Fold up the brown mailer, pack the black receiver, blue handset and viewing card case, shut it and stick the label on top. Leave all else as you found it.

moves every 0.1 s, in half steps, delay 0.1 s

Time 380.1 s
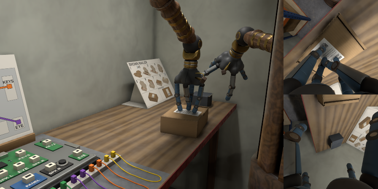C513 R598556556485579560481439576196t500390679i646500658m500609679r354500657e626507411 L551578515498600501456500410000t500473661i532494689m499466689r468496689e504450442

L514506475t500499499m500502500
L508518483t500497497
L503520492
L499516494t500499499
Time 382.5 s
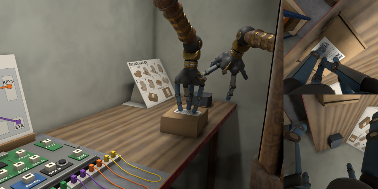C513 R598555556485579560481438576196t500390679i646500658m500609679r354500657e626506411 L551579517498600502456501410000t500472660i531495689m499465689r470496689e507451441

L479488501t500499499
L476508502t500500499m500502500
L487526497t500501501m500501499r501500500
L496530495
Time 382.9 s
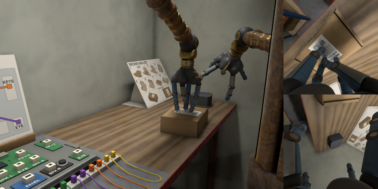C513 R598556557485579560481439577196t500390679i646500658m500609679r354500657e627507411 L547579518498600501456500410000t500473661i531495689m499466690r468497690e502450442

L499532492t500499499m499499500r501498499
Lt500500499m500501500r504498498
Lm500497501r501497499
Lt500499499m500498501r498496500
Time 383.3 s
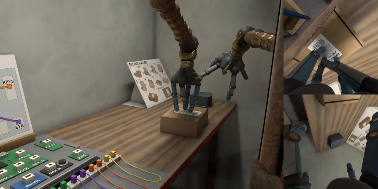C513 R598555556485579560481438576196t500390679i646500658m500609679r354500657e626506412 L547579518498600502456501410000t500473661i531496689m499466689r469499689e506452441

Lt500498499i500498500m499498501r497495500
Lm499499501
L497522488m499501500r498494500
L499498489i500497500m499503500r497494501e491490505
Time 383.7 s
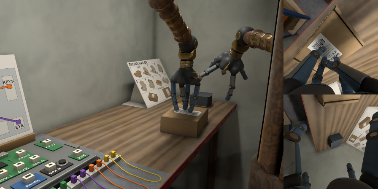C513 R598555556485579560481438576196t500390679i646500658m500609679r354500657e626507412 L547579518498600502457501410000t500474661i532496689m499467689r469499689e505452441

L499470489t500499500m499502500r497494501
L499438492t500501500i501500501m500504499r499498501
L494424482502498501500t500500499i500501500m500503499r502502500
L488440460506500502500t500499499m500502499r503503500e427450512
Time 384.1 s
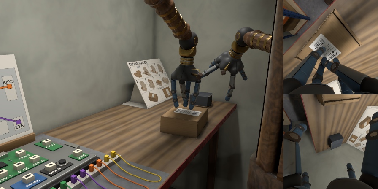C513 R598556557485579560481439577196t500390679i646500658m500609679r354500657e626507412 L547573517498600502456501410000t500474662i533493690m499465690r465493690e496446444

L482458445509500502500t500494494
L479468436509500502500t500497497
L473474423510500503500t500496496m500501499
L471476414513500503500t500498498e426466488
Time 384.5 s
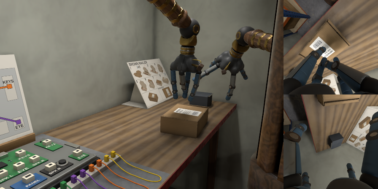C513 R598555556485579560481438576196t500390679i646500658m500609679r354500657e627507411 L543562507497600509457506410000t500472660i531494689m499465690r468496690e478435445

L470478408514500501500m500498500r500501500e428468485
L471478407516500502500t500498498m500502500
L471478407515500504500m500503500
L470478408515500504500
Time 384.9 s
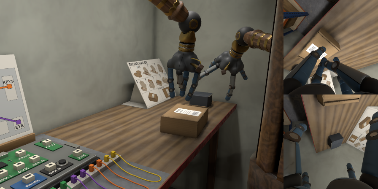C513 R598556556485579560481439576196t500390679i646500658m500609679r354500657e627507411 L537557488495598521456517412000t500471659i532494689m499463690r468496690e461429441

L469478407515500504500t500498498e450498473
L475484425512500504500m500499500e465498480
L488492463506500502500m500502500
Lm500506499
